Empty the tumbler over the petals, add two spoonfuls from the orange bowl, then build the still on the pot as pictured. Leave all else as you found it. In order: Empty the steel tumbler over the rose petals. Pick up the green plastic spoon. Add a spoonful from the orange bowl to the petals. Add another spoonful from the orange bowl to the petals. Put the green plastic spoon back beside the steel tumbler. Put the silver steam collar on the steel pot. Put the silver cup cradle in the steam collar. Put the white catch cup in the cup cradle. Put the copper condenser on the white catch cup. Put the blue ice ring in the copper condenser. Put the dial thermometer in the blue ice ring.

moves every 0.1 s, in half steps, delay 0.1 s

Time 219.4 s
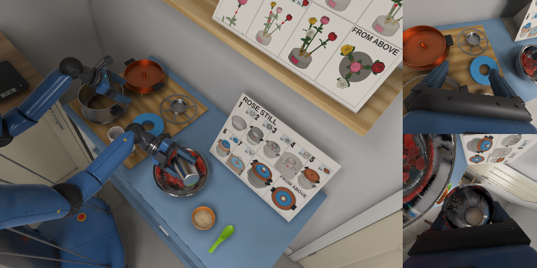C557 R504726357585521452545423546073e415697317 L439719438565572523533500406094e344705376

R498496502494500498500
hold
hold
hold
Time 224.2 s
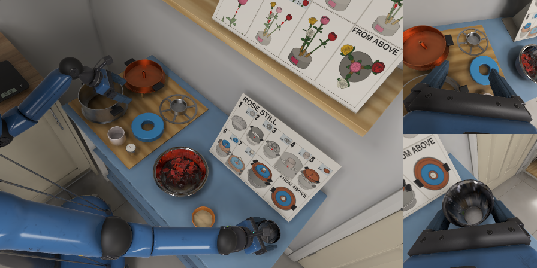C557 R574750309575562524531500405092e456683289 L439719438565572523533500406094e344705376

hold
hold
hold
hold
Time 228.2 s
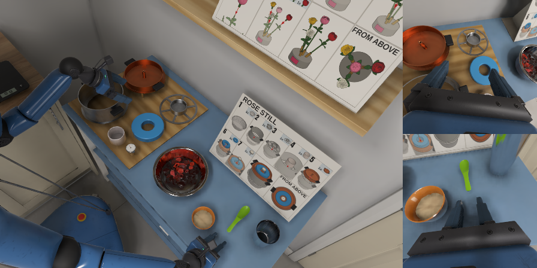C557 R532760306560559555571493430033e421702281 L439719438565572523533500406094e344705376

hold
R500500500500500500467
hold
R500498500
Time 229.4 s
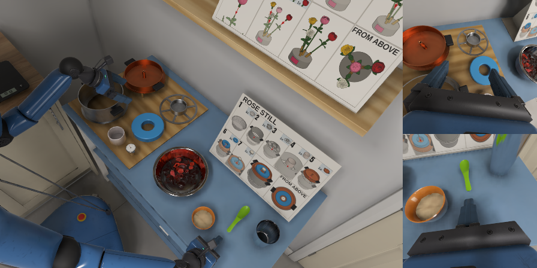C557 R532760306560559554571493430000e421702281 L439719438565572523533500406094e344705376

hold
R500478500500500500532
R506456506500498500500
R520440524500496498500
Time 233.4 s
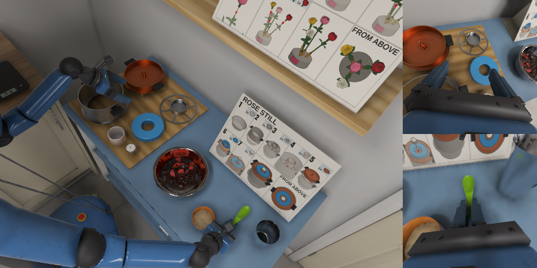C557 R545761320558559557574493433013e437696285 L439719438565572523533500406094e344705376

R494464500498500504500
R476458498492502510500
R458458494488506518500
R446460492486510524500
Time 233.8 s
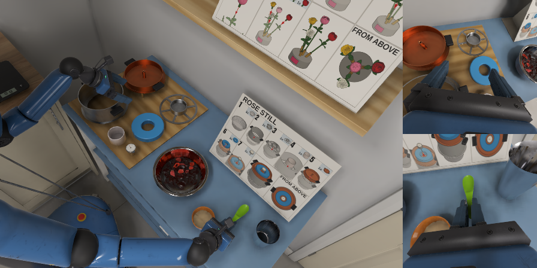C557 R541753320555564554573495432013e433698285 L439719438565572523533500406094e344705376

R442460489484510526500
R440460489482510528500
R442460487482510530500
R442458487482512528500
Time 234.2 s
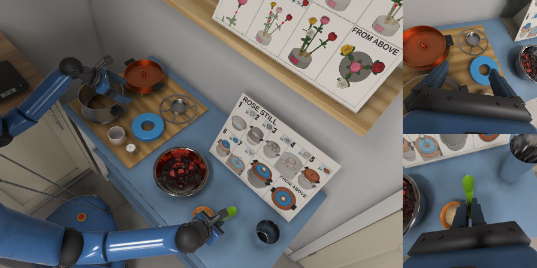C557 R528744318545580540568499426013e423701286 L439719438565572523533500406094e344705376

R442456489480512528500
R440458489480510530500
R438460489482510530500
R434472489482510530500
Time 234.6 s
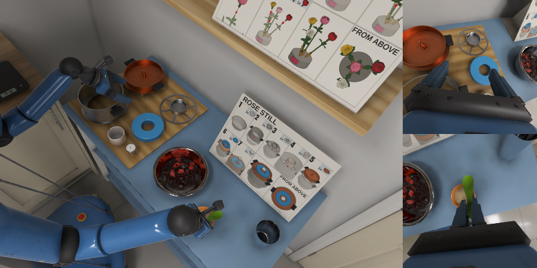C557 R515735315529592524560501420013e422702288 L439719438565572523533500406094e344705376

R434486489484508528500
R450500494488506520500
R470508496492504512500
R486512498
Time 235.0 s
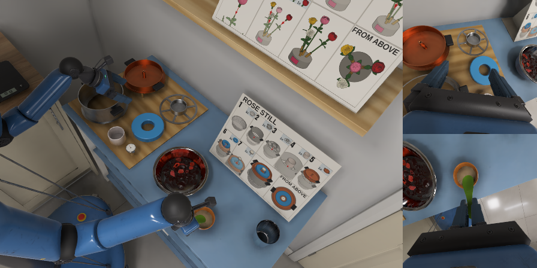C557 R503732313515598512555502416013e421702289 L439719438565572523533500406094e344705376

R496510500
hold
R500502500
R500500500500500502500
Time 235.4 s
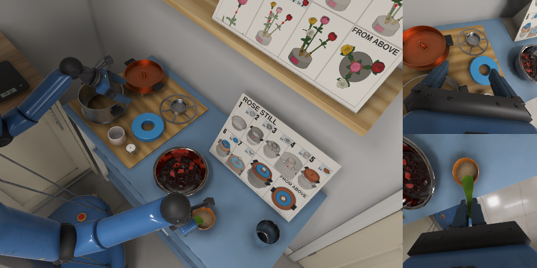C557 R502734313513598511555502416013e421702289 L439719438565572523533500406094e344705376

hold
hold
hold
hold
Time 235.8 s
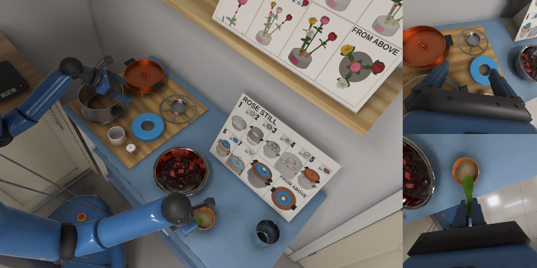C557 R502734313513599511555503416013e421702289 L439719438565572523533500406094e344705376

hold
hold
hold
R504512508492500510500
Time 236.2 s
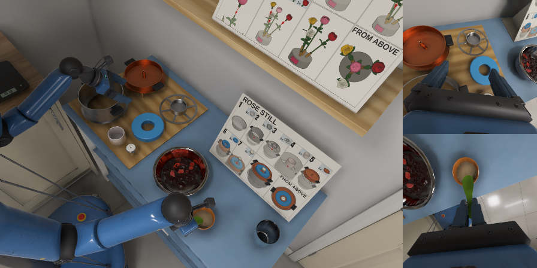C557 R502734313513599511555503416013e421702289 L439719438565572523533500406094e344705376

R510522514486500520500
R514526512486500520500
R514526510490500514500
R510524508
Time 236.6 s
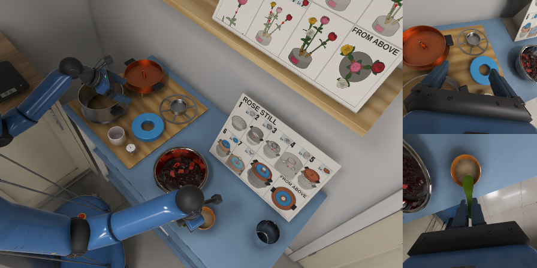C557 R505739315500600503554502416013e429699292 L439719438565572523533500406094e344705376

R506520504502500496500
R500516500508500488500
R498514498512500484500
R496518498516500478500
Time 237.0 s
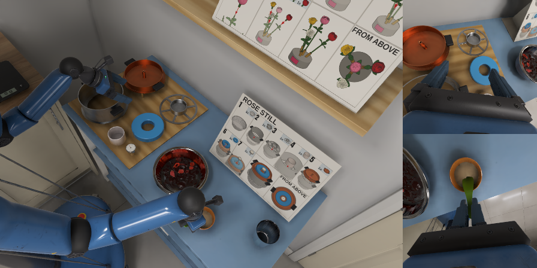C557 R506743316504600505554502416013e428699293 L439719438565572523533500406094e344705376

R498518498518500474500
R498518500516500476500
R500516502514500478500
R502514502514500478500
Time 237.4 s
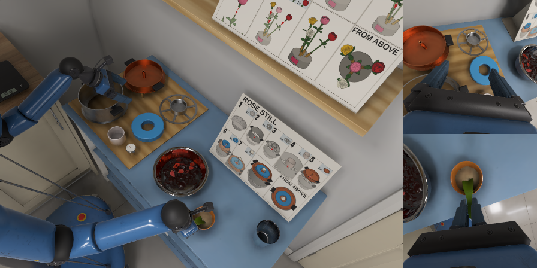C557 R505747316522596518555503416013e417703288 L439719438565572523533500406094e344705376

R504514502514500480500
R506512502512500484500
R506510502510500484500
R502508502512500482500
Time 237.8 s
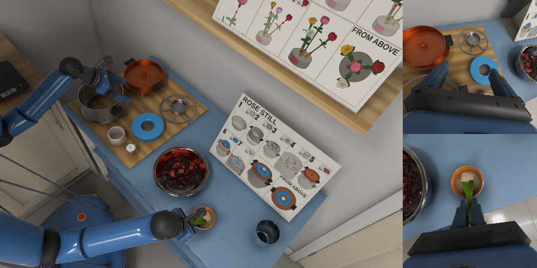C557 R506750316534590526555503417013e408704286 L439719438565572523533500406094e344705376

R500506502512500480500
R500504500514500478500
R498504500518500476500
R498502500518500474500
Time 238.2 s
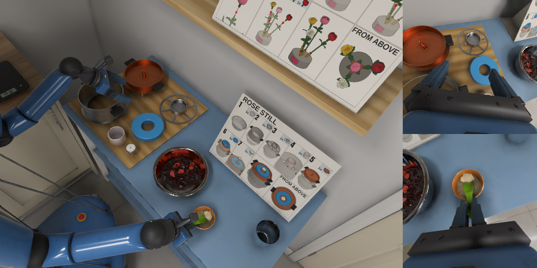C557 R507751316548580536556503417013e400705284 L439719438565572523533500406094e344705376

R498498498518500472500
R498494498520500470500
R496492496518500472500
R492484494512500482500
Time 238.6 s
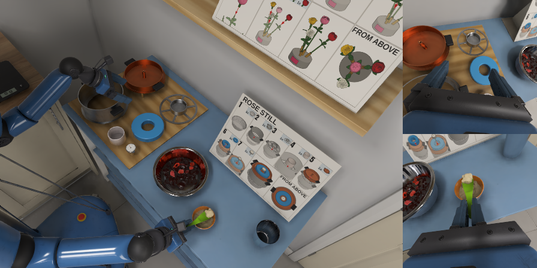C557 R506751316563562547557504418013e391705283 L439719438565572523533500406094e344705376

R492476494508500490500
R494484498
R498494500
hold
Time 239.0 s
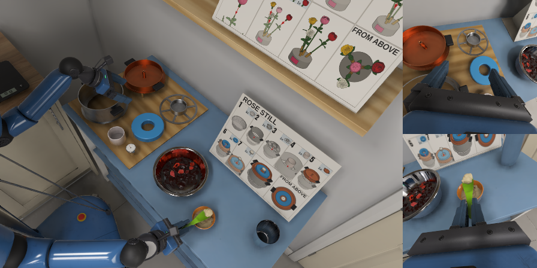C557 R505747315567555549557504418013e386705283 L439719438565572523533500406094e344705376

hold
hold
hold
hold
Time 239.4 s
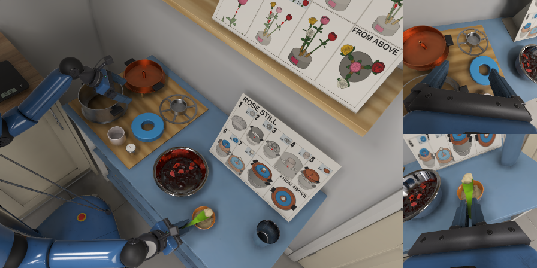C557 R505747315567555549557504418013e386705283 L439719438565572523533500406094e344705376

hold
R494490508500498500500
R488478520500496500500
R480468536500492500500
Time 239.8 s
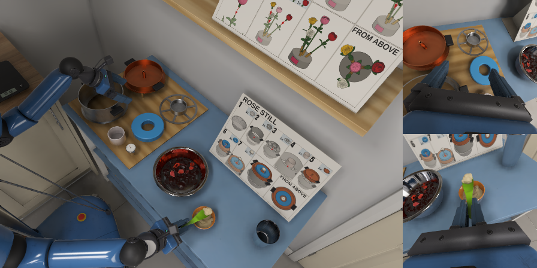C557 R504746317567555550558504419013e386705283 L439719438565572523533500406094e344705376

R472460550500488500500
R465470560500486500500
R461484568500486500500
R459490572500486500500
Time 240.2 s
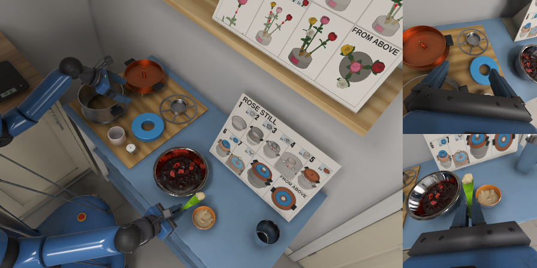C557 R498740326563555555564503423013e383704282 L439719438565572523533500406094e344705376

R459488570500486502500
R463484562496488500500
R470482552490490498500
R480486538478492496500
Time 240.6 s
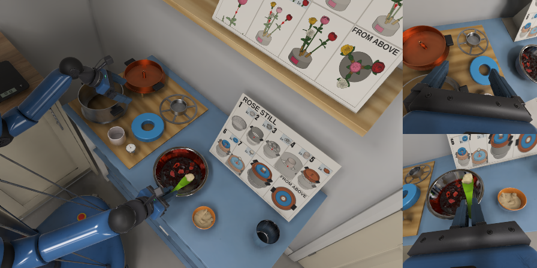C557 R489736343557557559571501430013e381704278 L439719438565572523533500406094e344705376

R490492524470494494500
R494494518466494492500
R494494518464494492500
R494494516464496492500
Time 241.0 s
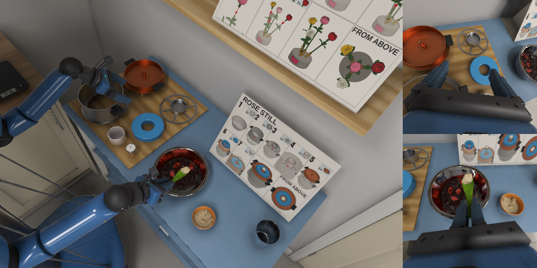C557 R486734348558567547574481436013e385704277 L439719438565572523533500406094e344705376

R496494516464496492500
R496494514464494492500
R496494512466492490500
R496494508468490488500
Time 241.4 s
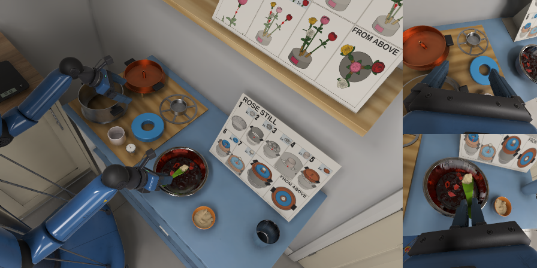C557 R485733352561573530575460447013e392705279 L439719438565572523533500406094e344705376

R498496506468488486500
R500496504470486484500
R500496504472484484500
R500496502472484484500
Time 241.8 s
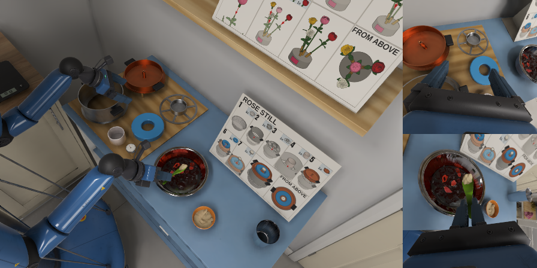C557 R485732353567572519573441466013e395705282 L439719438565572523533500406094e344705376

R500496502472482484500
R502496502470482484500
R502496502470484482500
R500494504472484482500
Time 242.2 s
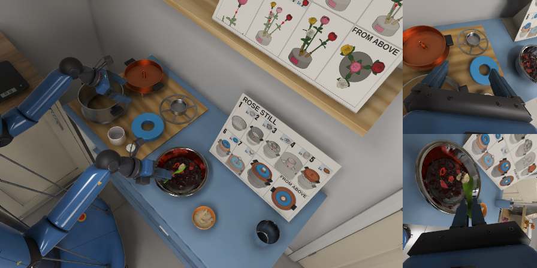C557 R485731353574566513567427491013e395705282 L439719438565572523533500406094e344705376

R500496504472482484500
R500496502472482484500
R500494502472484484500
R500494504472484482500
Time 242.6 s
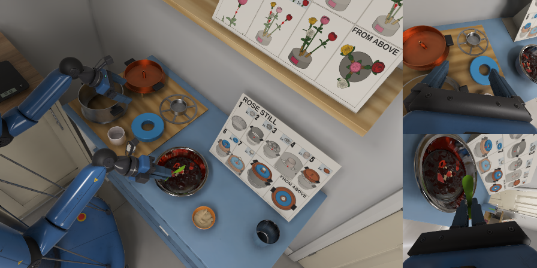C557 R485731354581558510557419516013e395705282 L439719438565572523533500406094e344705376

R502494504472482482500
R500494504472482484500
R500494504474484486500
R500496504478488486500
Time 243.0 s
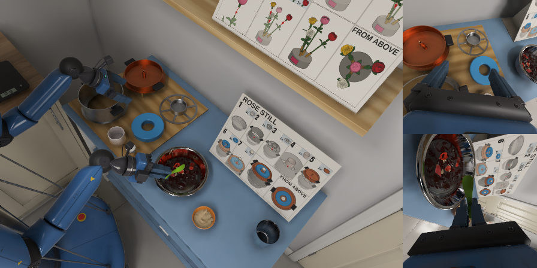C557 R485729355586549509542419541013e395705281 L439719438565572523533500406094e344705376

R500496504482490488500
R500498502488492492500
R500498500494496496500
R500498500496498498500
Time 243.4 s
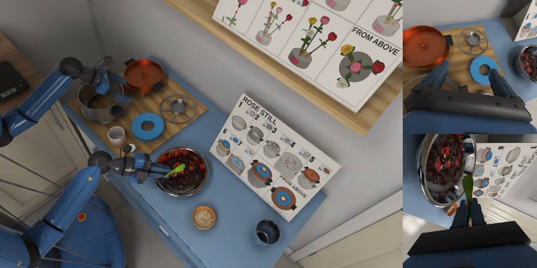C557 R485729356589544510533422553013e394705280 L439719438565572523533500406094e344705376

hold
hold
R500500500
hold
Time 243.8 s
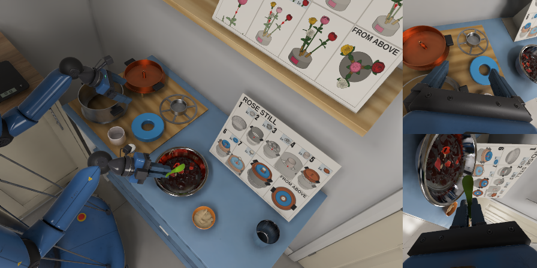C557 R485729356590543510532422554013e394705280 L439719438565572523533500406094e344705376

hold
hold
hold
hold
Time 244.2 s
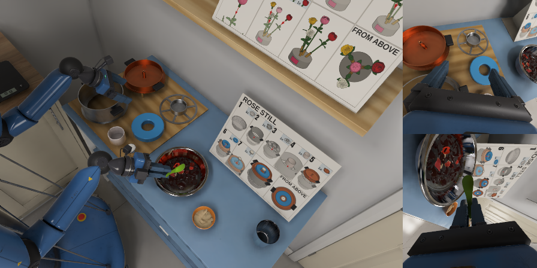C557 R485729356590543510532422554013e394705280 L439719438565572523533500406094e344705376

hold
hold
R504494492502502506500
R510490484504506512500
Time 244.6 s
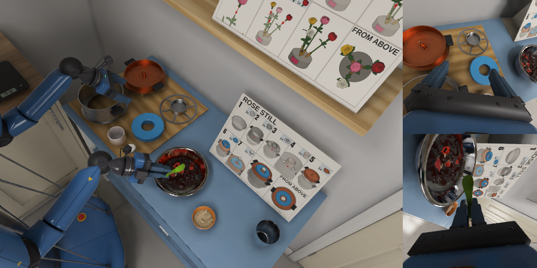C557 R486729356589544510533422554013e394705280 L439719438565572523533500406094e344705376

R516482472508510520500
R522476462510512528500
R526474458512514530500
R526478456512516530500
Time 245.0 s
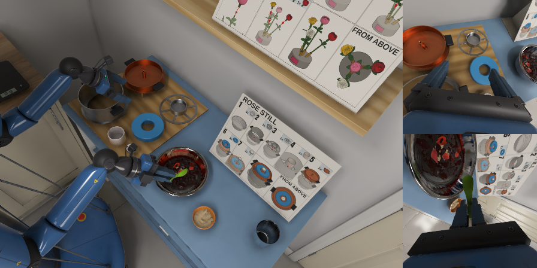C557 R490724349581558507550426546013e395705281 L439719438565572523533500406094e344705376

R526486454510516532500
R526492454510514532500
R528500452512514532500
R528506450512516532500
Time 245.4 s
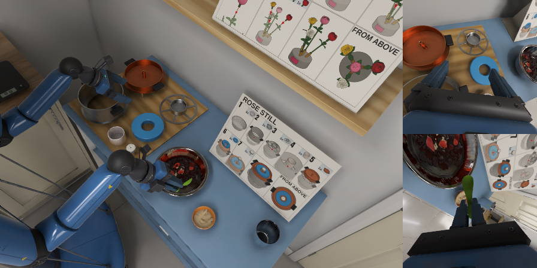C557 R496722339565576504571437533013e400705287 L439719438565572523533500406094e344705376

R528510450510516532500
R528512452510514530500
R528512452512514530500
R528510450512514532500
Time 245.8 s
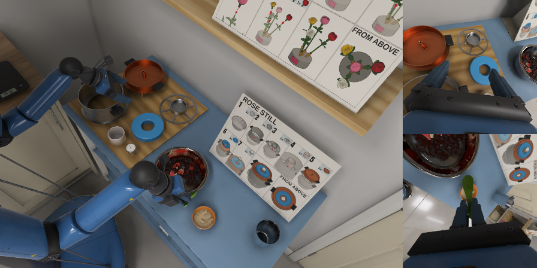C557 R502724328545589505587454519013e409704291 L439719438565572523533500406094e344705376

R528512452510514532500
R528512452510516530500
R526514452512516530500
R526514454512514532500
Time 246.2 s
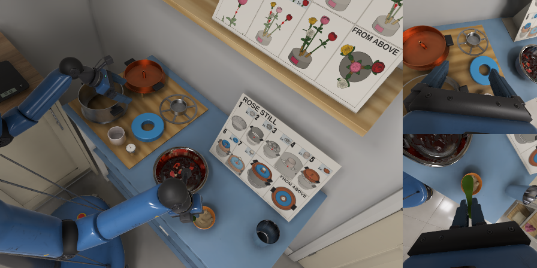C557 R509727317524597509597476505013e422701292 L439719438565572523533500406094e344705376

R526516454510514532500
R524516458510514528500
R518518470508510520500
R510518482504506512500
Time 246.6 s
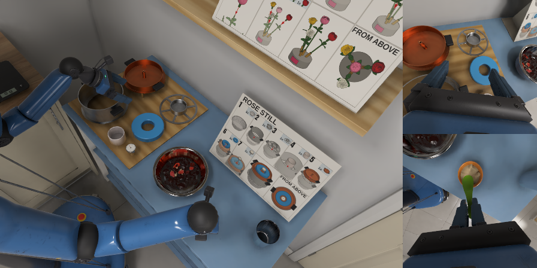C557 R514731308502599516600499494013e435696289 L439719438565572523533500406094e344705376

R504514490502502506500
R500510496
hold
R500502502
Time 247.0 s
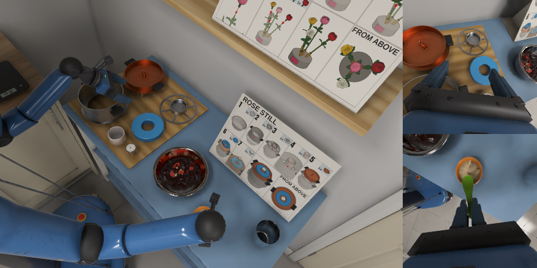C557 R515734306498598518600503492013e439695288 L439719438565572523533500406094e344705376

hold
hold
hold
hold
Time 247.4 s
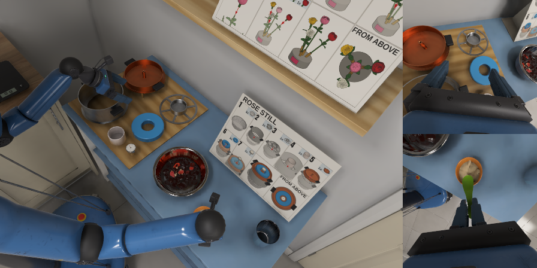C557 R515734306498598518600503492013e439695288 L439719438565572523533500406094e344705376

hold
hold
hold
R502508506486500500500
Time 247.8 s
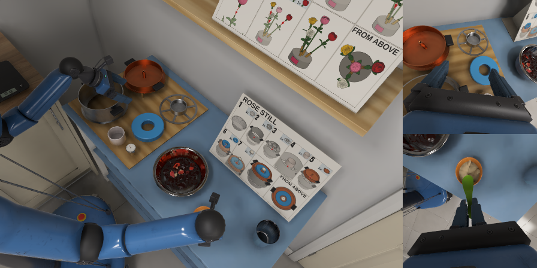C557 R515734306499598518600503492013e439695288 L439719438565572523533500406094e344705376

R504518514474500502500
R502524518474500502500
R502526518482500500500
R500524514494500500500
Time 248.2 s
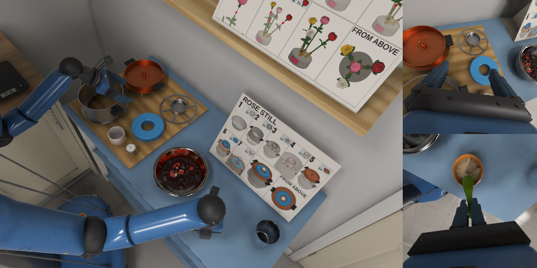C557 R516739309497600502600503492013e440694292 L439719438565572523533500406094e344705376

R500520506504500500500
R498518502514500498500
R498516498520500498500
R500516496526500498500
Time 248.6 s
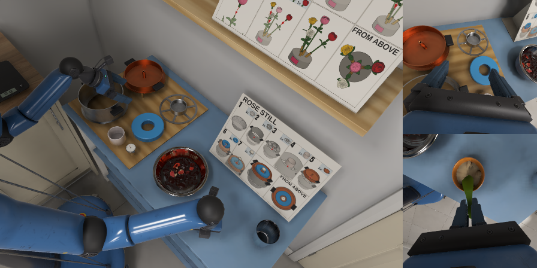C557 R515743310498600507600503492013e439694292 L439719438565572523533500406094e344705376

R500516498530500498500
R500518500530502498500
R500516500528502498500
R500514502526500498500
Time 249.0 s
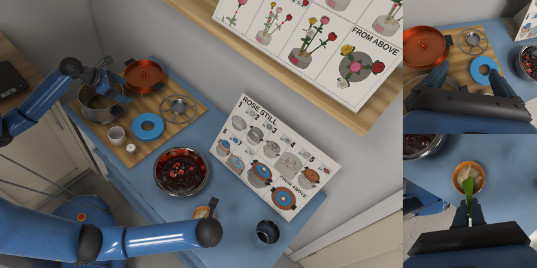C557 R516747310499596528600503492013e437696287 L439719438565572523533500406094e344705376

R500514504524500498500
R500512506520500498500
R500510506518500498500
R500508504520500498500
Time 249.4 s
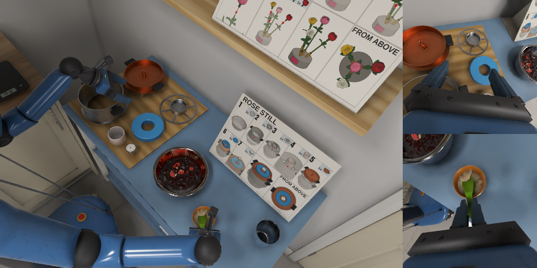C557 R516750311500590545600503493013e436696284 L439719438565572523533500406094e344705376

R498506502522500500500
R500504500526500498500
R500502498530500498500
R498502498532500498500
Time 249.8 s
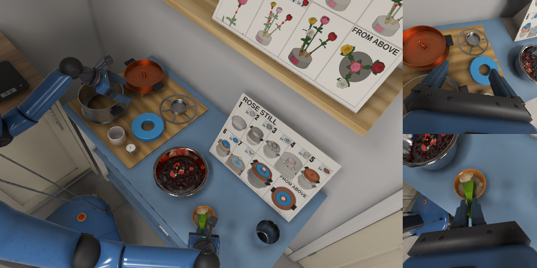C557 R516751311501580560600504493013e436696282 L439719438565572523533500406094e344705376

R500500498534500498500
R500494496534500498500
R500488494532500498500
R500482492522500498500
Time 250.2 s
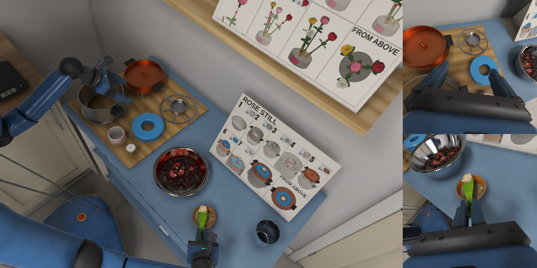C557 R516751311502562579600504494013e438695277 L439719438565572523533500406094e344705376

R498476490512500498500
R498482494506500500500
hold
hold
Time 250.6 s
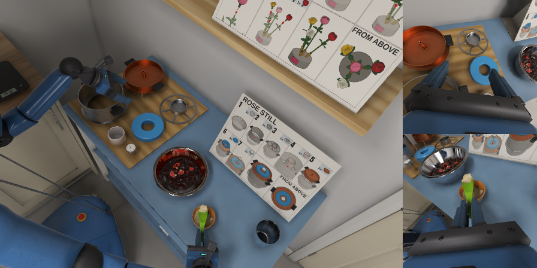C557 R515747309503554584600504495013e438695275 L439719438565572523533500406094e344705376

R502500500
hold
hold
hold
